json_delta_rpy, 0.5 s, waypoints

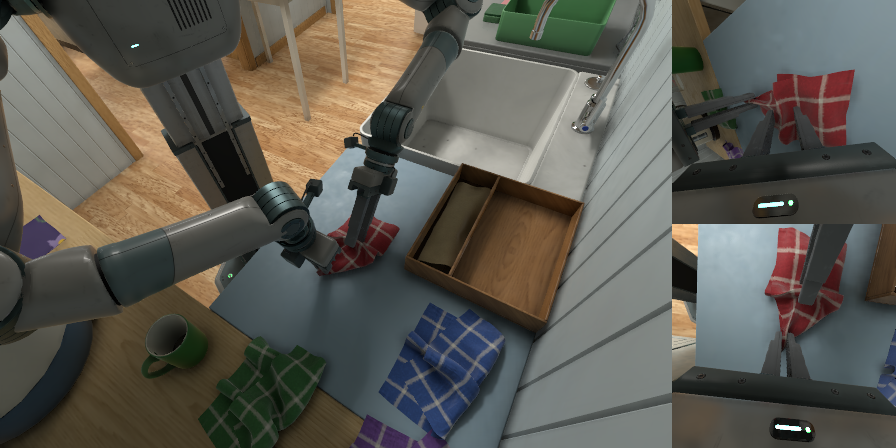R 453 38 32, -8 19 -98, 92 38 -1, 9. L 440 135 34, 23 -56 -80, -29 74 -61, 36. Base. Camera 802 -78 669, -54 25 -81, 55 83 -11

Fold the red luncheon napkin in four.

{"right": {"position": {"x": -0.1, "y": 0.0, "z": 0.1}, "rotation": {"roll": 0.1, "pitch": -0.1, "yaw": 0.0}, "grip": 0.05}, "left": {"position": {"x": -19.1, "y": 32.4, "z": 45.8}, "rotation": {"roll": 6.3, "pitch": -1.9, "yaw": -13.6}}}
